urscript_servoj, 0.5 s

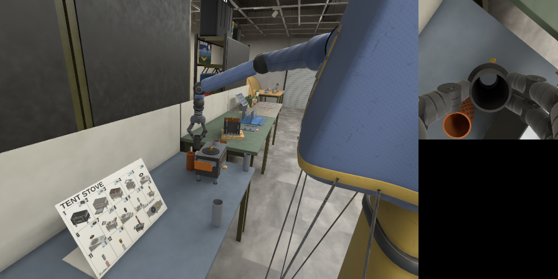R joints 85 51 -111 70 -62 -4 -106, 868 -608 224, 10 -13 -99, -80 -60 0, 40, tips 0 -31 176, 15 31 178, -15 32 178. Torso joints 898. Base. Camera 182 664 721, 39 -85 -34, -90 -43 5
servoj([1.4846, 0.8901, -1.9391, 1.2263, -1.0896, -0.0785, -1.8471])
rq_move(187)
set_thumb([0.000, -0.031, 0.176])
set_index([0.015, 0.031, 0.178])
set_middle([-0.015, 0.032, 0.178])
set_torso([0.898])
set_base([0.000, 0.000, 0.0000])

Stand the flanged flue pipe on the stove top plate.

servoj([1.5183, 0.9028, -1.8419, 1.2497, -1.3235, -0.0802, -1.2161])
rq_move(212)
set_thumb([0.000, -0.005, 0.166])
set_index([0.015, 0.010, 0.172])
set_middle([-0.015, 0.010, 0.172])
set_torso([0.900])
set_base([0.000, 0.000, -0.0004])
